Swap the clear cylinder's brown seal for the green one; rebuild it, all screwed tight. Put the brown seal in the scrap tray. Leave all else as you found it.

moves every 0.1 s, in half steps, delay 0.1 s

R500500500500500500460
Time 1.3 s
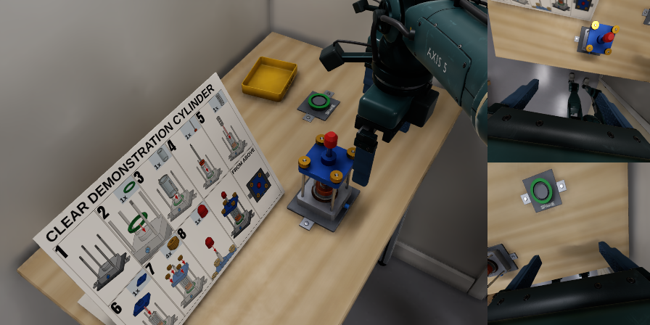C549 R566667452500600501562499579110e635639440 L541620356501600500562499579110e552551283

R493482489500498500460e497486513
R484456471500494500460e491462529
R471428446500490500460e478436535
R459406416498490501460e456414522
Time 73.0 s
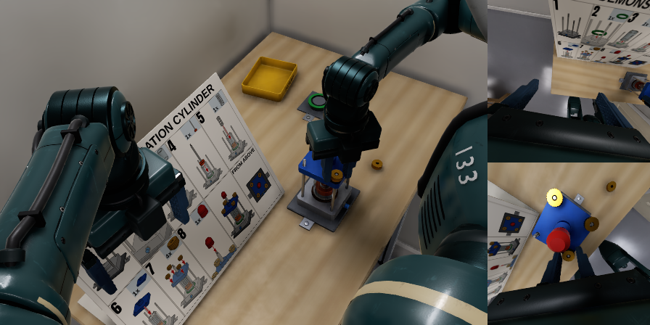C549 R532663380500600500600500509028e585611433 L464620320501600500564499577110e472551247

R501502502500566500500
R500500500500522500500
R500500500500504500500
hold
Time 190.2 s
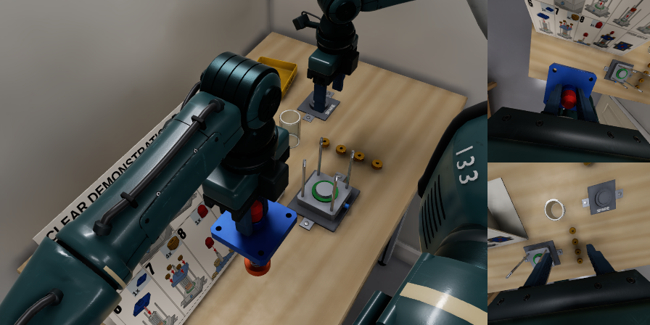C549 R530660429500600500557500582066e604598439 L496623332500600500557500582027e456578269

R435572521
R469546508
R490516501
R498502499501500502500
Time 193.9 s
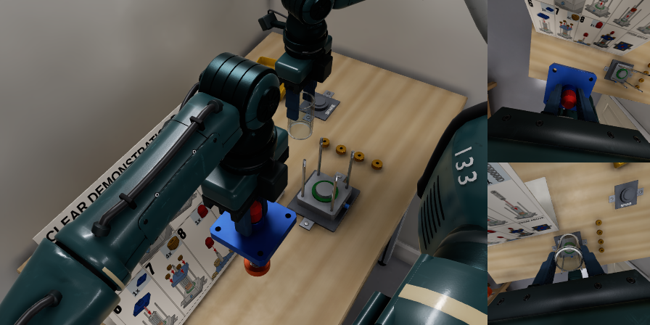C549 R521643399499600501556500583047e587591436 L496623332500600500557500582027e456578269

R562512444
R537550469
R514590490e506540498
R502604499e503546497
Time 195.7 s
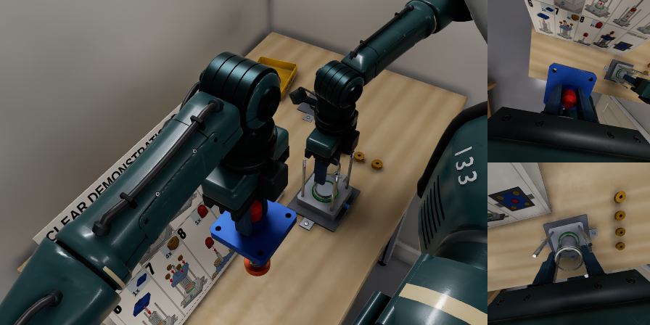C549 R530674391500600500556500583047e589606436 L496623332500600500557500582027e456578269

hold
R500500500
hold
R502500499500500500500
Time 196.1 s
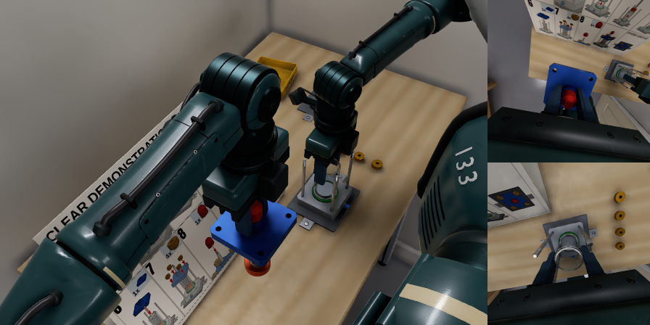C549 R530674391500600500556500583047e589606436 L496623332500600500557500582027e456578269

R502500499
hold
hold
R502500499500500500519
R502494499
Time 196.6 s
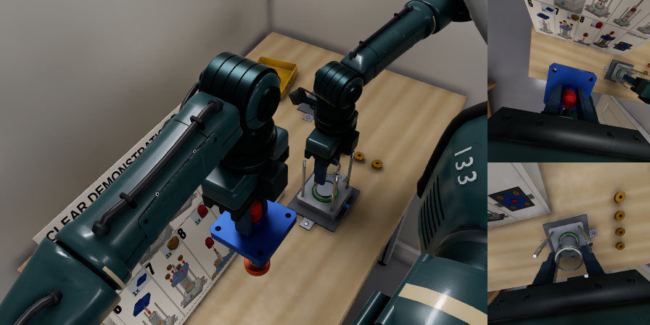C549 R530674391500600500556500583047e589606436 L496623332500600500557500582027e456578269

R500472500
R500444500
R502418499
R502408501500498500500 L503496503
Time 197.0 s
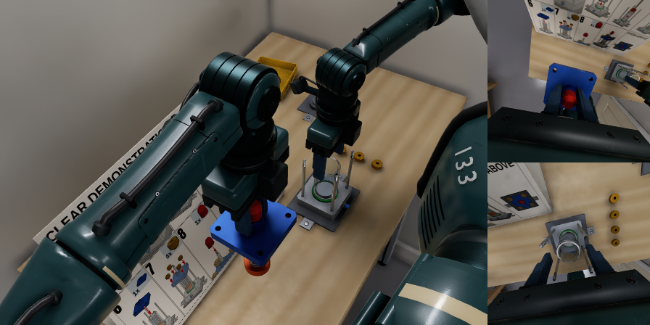C549 R530662391499600500557500582066e590601437 L496623332500600500557500582027e456578269

R512440515500488500500 L511496518
R528480534499478498500 L522498538
R547500562499476498500 L541498568
R564502585500474500500e605486506 L555496591
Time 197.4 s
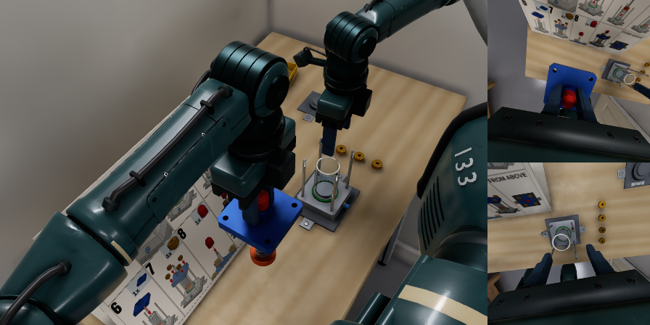C549 R534654396500600500547500588066e595597438 L499623338500600500557500582027e456577274

R575502596500474500500e619482498 L562496604
R577500598500474500500 L563496607
R575500598500474500500 L564498609
R573500599502474499500 L564498609e559488608
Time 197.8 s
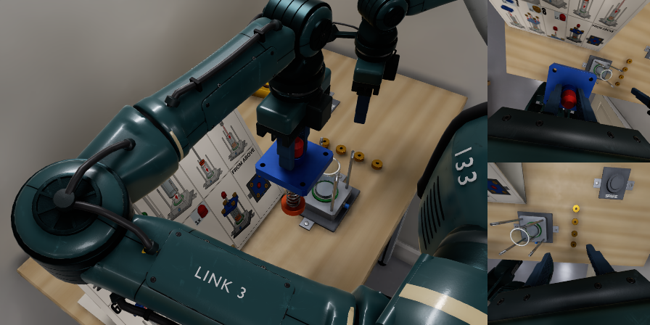C549 R551655418499600500529501596066e620595437 L513623361500600499557501582027e462574301

R569500589502472499500 L563496607e568490600
R559500575500472500500 L562496604e573494590
R539500548499474498500 L551498586
R519498524502476499500 L535496563
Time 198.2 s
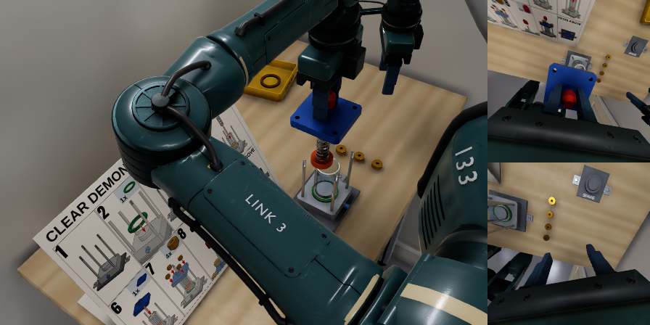C549 R565655436499600499509501600066e639593432 L527623384500600499557501582027e477573324

R504498509502484499500 L517496535
R501500502 L505500513
L499522502
L498546501
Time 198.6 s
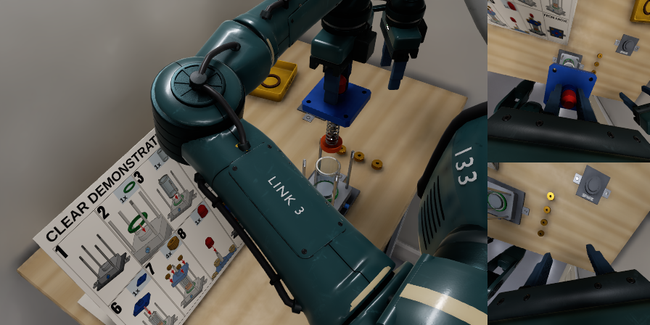C549 R566655438500600500499500600066e641593431 L531624391500600500557500582027e485573331

L500550500
L499540498
L501520498
L500504500
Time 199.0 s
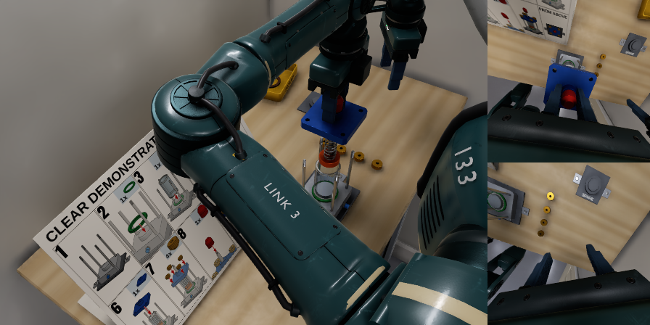C549 R566655438500600500499500600066e641593431 L531635391500600500557500582027e484579332

hold
hold
L499504498
L499512498
L499518498
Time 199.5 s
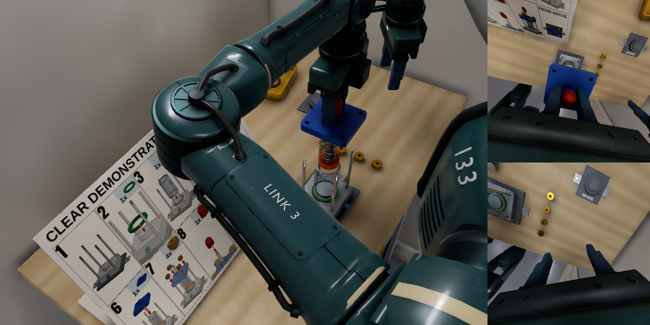C549 R566655438500600500499500600066e641593431 L531636391500600500557500582027e483580332

L500522500e501504502
L498524501
L500522500
L500512500
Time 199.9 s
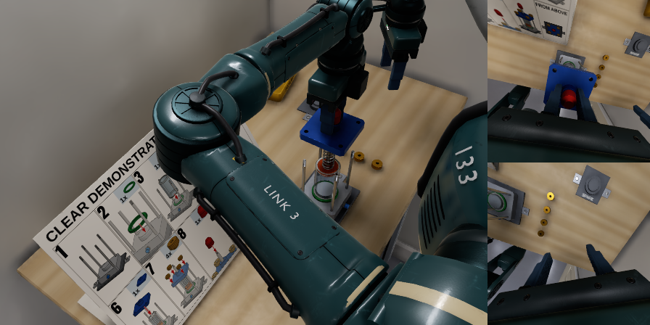C549 R566655438500600500499500600066e640593431 L531641391500600500557500582027e483581332

hold
hold
L499512498
L500528500
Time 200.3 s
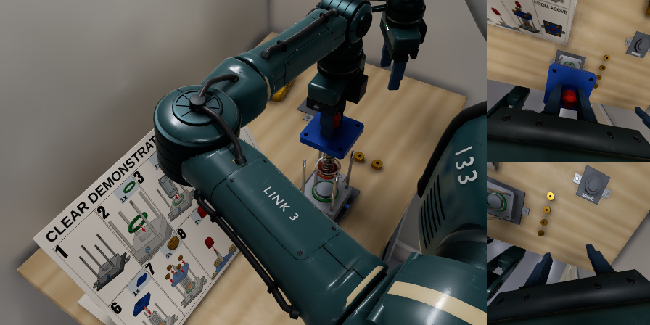C549 R566655438500600500499500600066e640593431 L531643391500600500557500582027e483583332

L500536500
L500534500
L500534500
L500530500
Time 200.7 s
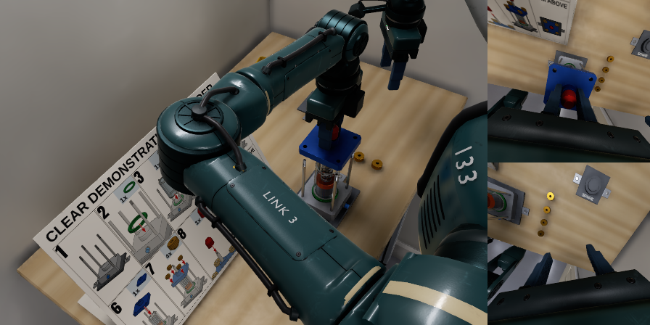C549 R566655438500600500499500600066e640593431 L531651391500600500557500582027e483587333

L500516500
hold
hold
L501498498
L501502498
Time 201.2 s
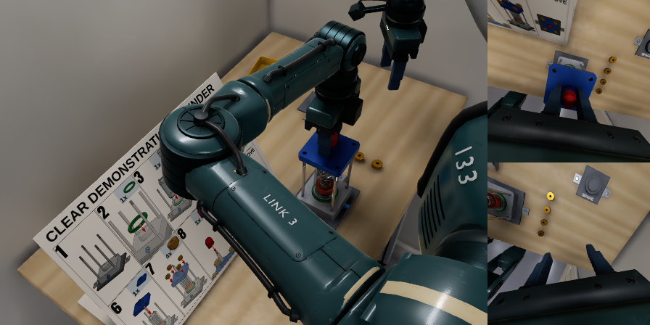C549 R566655438500600500499500600066e640593431 L531655391500600500557500582027e483589333

L500506500
L500508500
L502510499
L502510499501500502500
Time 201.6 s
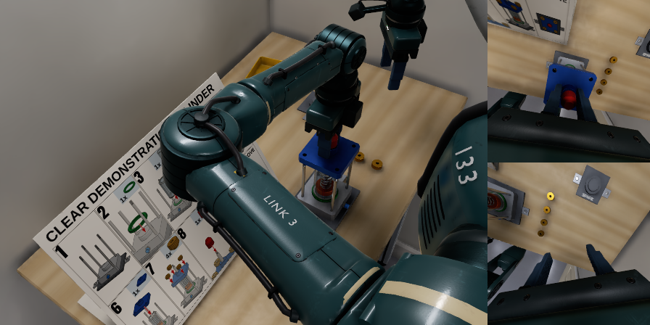C549 R566655438500600500499500600066e640593431 L531657391500600500557500582027e483591333

L500508500
L500510500
L500510500
L499510498
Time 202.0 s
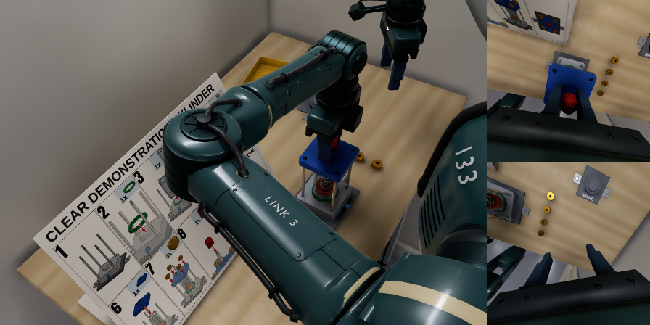C549 R566655438500600500499500600066e640593431 L531659391499600500557500582027e483591333

L501508498e503502503
L502510499e503496503
L500510500e502500501
L500510500
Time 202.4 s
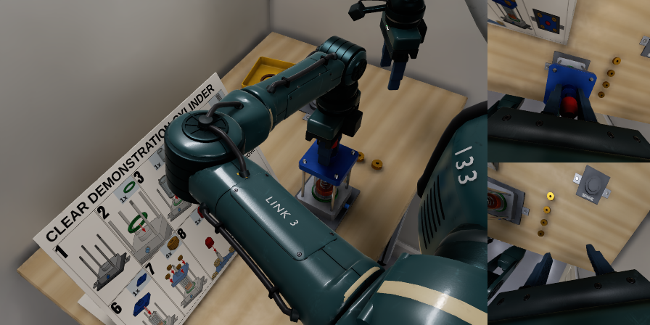C549 R566655438500600500499500600066e640593431 L531661391499600500557500582027e484592333

L499510498
L499510498
L499508498
L500498500
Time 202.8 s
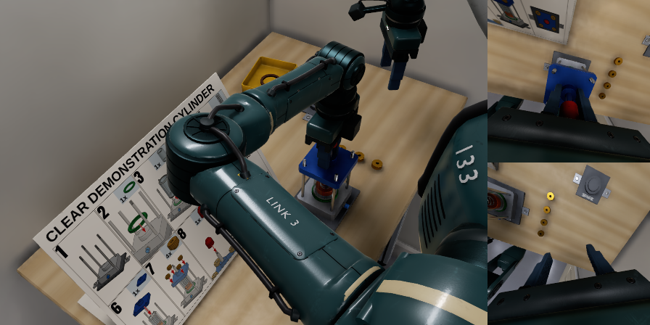C549 R566655438500600500499500600066e640593431 L531663391500600500557500582027e484593333

hold
hold
hold
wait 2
R500500500500500500470 L500500500500500500517
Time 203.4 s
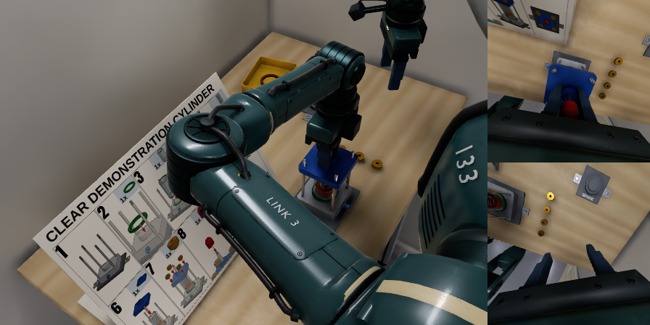C549 R566655438500600500499500600066e640593431 L531663391499600500557500582027e484593333

hold
L499498498
hold
hold
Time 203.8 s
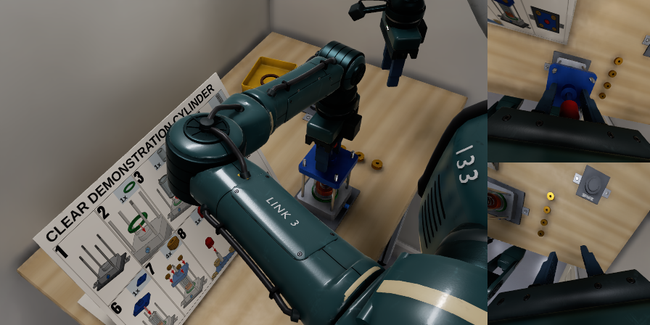C549 R566655438500600500499500600036e640593431 L531663391500600500557500582044e484593333

hold
L500492500
L501468502
L501440502
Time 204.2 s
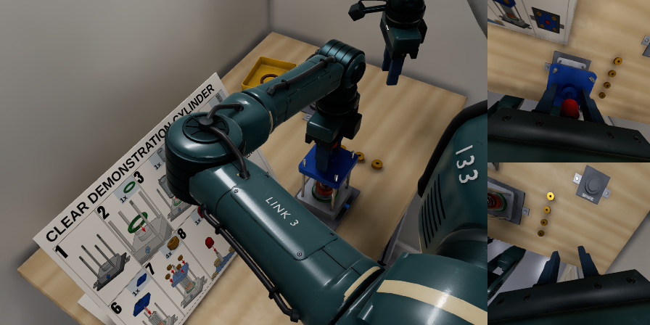C549 R566655438500600500499500600036e640593431 L531660391499600500557500582044e484591333

L502414499
L499398498500502500500
L497392495500508500500e497440490
R496500499 L488392485500512500500
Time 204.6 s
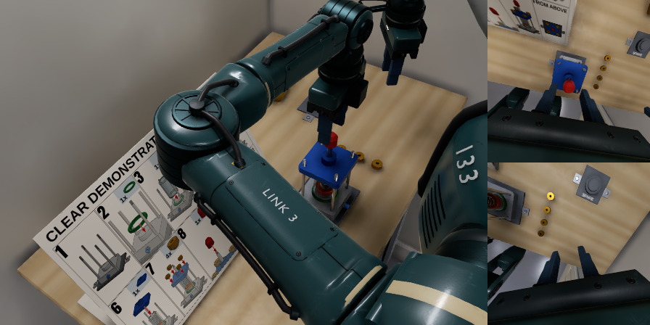C549 R566655438500600500499500600036e640593431 L531642391499600501558500582044e483584332

R478504495 L467392461500518500500
R451518488 L444392438498524499500
R418556480 L427394418498526499500
R397592477 L420402407500526500500e442462404
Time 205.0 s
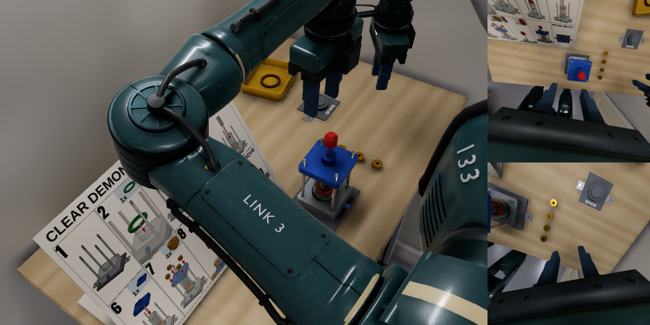C549 R556661435500600500499500600036e630595435 L520614378500600500571500570044e473570318

R394608474 L417422404500524500500e447466394
R407604477 L417446404498524501500e455468386
R438590485 L417474404498526501500e457492385
R469570492 L419494405498526501500e465502383
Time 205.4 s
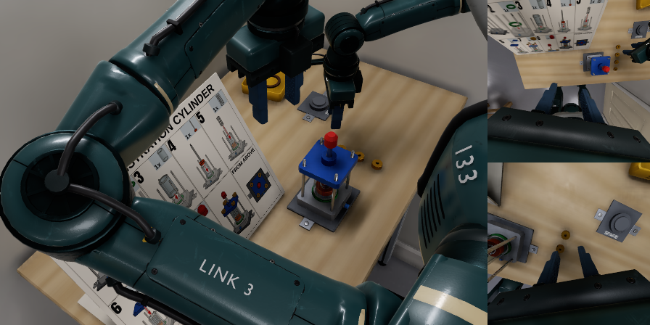C549 R537681431501600499499501600036e611603438 L503602359499600501582500557044e465564300

R487538497 L422502409498526501500e476508384
L431502419498526501500e484518401
L450504443498524501500e491520434
L471504468498522501500
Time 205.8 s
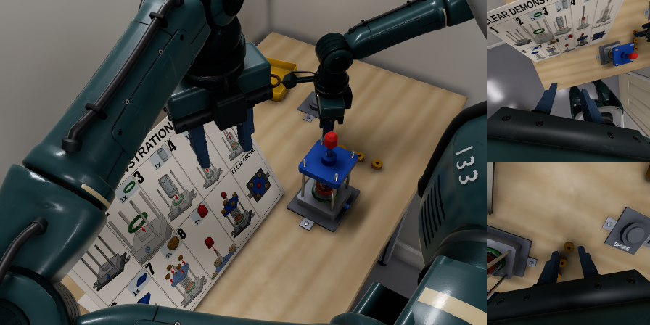C549 R535688430500600500499500600036e605607437 L488602341500600501592500540044e459567275

L489502488
L498502499
hold
hold
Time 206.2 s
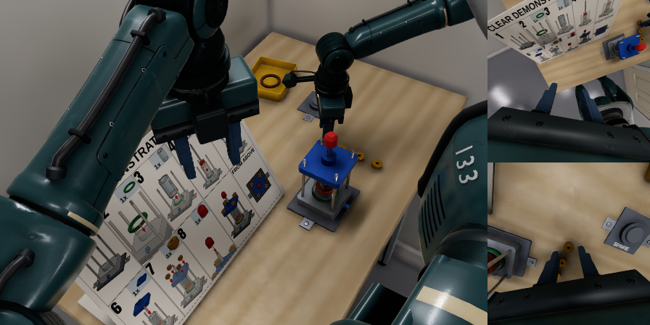C549 R535688430500600500499500600036e605607437 L485602338499600501595500533044e458569270

R500518500
R500536500 L500500500
R500538500
R499530502
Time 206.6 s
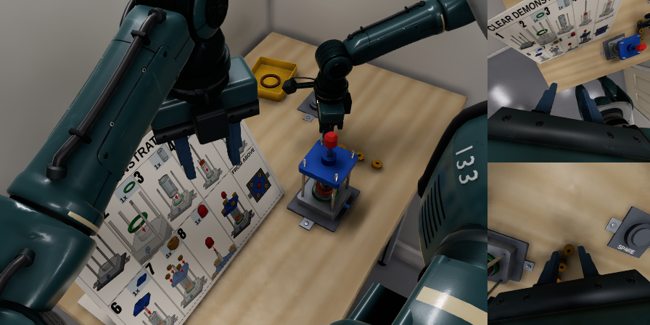C549 R535693430500600500499500600036e605609437 L485602338499600500594500533044e458569271

R500518500
hold
hold
R500500500500502500464
hold
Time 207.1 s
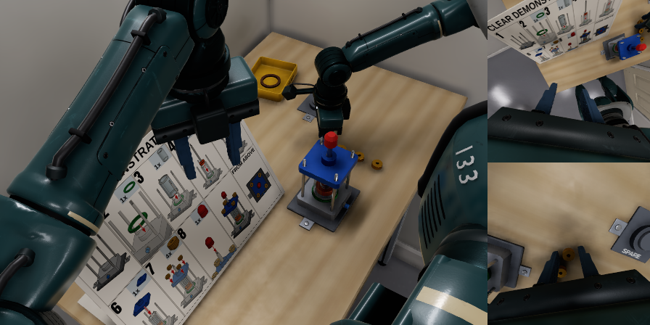C549 R535696430500600500499500600036e604611436 L485602338499600500594500533044e458569271

hold
hold
hold
hold
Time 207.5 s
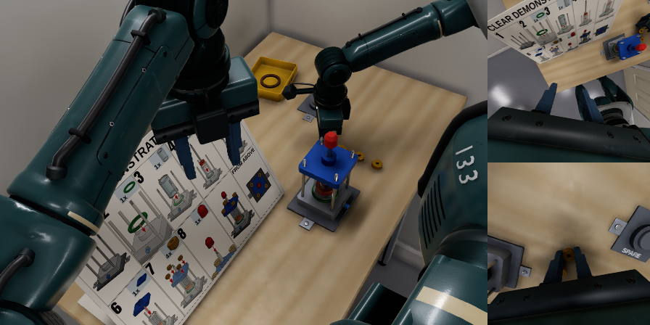C549 R535696430500600500500500600021e604611436 L485602338499600500594500533044e458569271

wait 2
R500472500500452500500e503478505
R500442500500406500500e506462509
R500416500502392499500
R501402496502390499500
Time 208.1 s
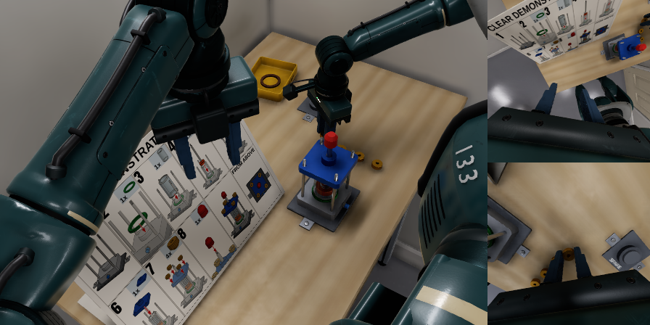C549 R535687430500600500456500590021e605607437 L485602338499600500594500533044e458569271

R497394480500390500500
R491396459499390498500
R481408428501390498500e472460503
R477428403502390499500e452466500
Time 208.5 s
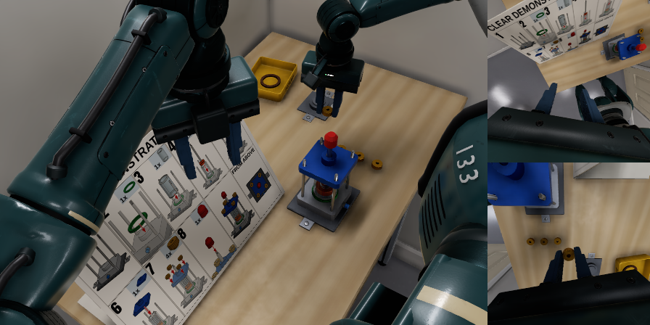C549 R533662421500600500401500516021e605595439 L485602338499600500594501533044e458569271

R476462401502390499500e446480498
R480490416500392500500
R487500450499392498500
R494500477499390498500
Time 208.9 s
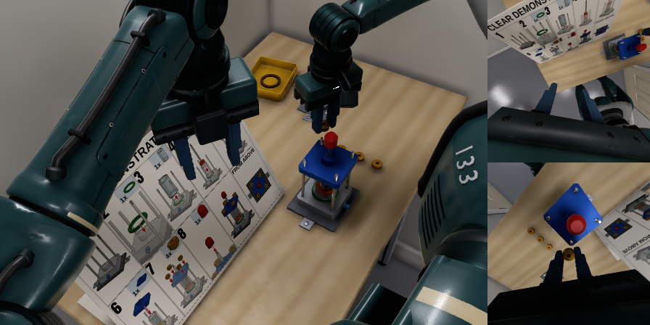C549 R529657404500600501416500445021e596593438 L485602338499600500594500533044e458569270

R498500492500390500500
R499502498498392501500e500496500
R500508500500392500500
R500512500500398500500
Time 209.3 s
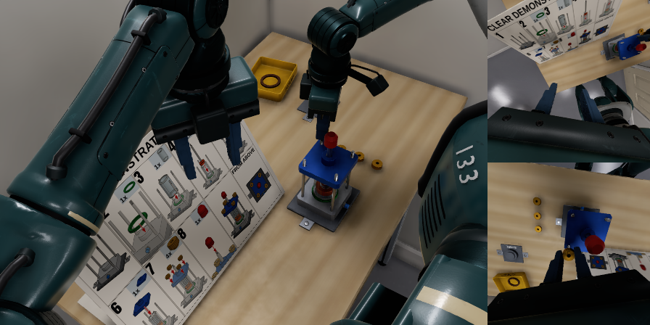C549 R528658403500600500495500400021e594593438 L485602338499600500594500533044e458569270

R500508500500436500500
hold
hold
R500500500500500500500
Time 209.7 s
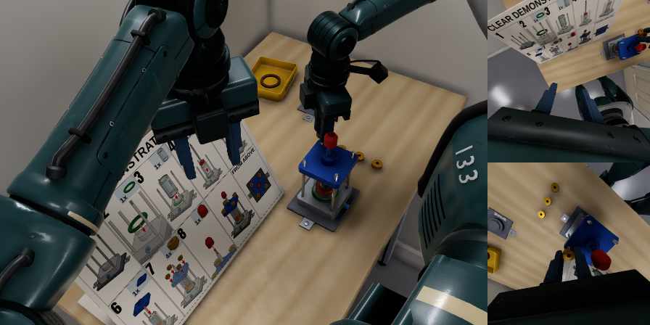C549 R528659403500600500523500403021e594594438 L485602338499600500594500533044e458569270

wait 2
R498504501
R498510501
R500512500
R500510500
R500510500
